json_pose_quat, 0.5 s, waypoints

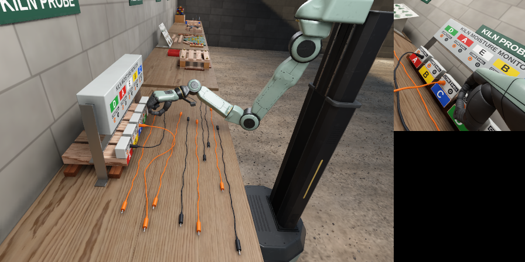R 735 -35 95, 55 16 -82, 72 41 57, 0, tips 22 48 129, 26 62 130, 8 53 88, -13 48 79. Base. Camera 535 939 622, -3 -85 -53, -100 0 6
{"arm": {"position": [0.735, -0.035, 0.095], "rotation": [0.202, 0.496, 0.814, 0.224], "gripper": 0.000, "thumb": [0.022, 0.048, 0.129], "index": [0.026, 0.062, 0.130], "middle": [0.008, 0.053, 0.088], "ring": [-0.013, 0.048, 0.079]}, "base": [0.000, 0.000, 0.000]}

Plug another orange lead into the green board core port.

{"arm": {"position": [0.732, -0.067, 0.092], "rotation": [0.176, 0.639, 0.704, 0.254], "thumb": [0.022, 0.048, 0.128], "index": [0.025, 0.060, 0.129], "middle": [0.008, 0.053, 0.082], "ring": [-0.013, 0.050, 0.073]}}
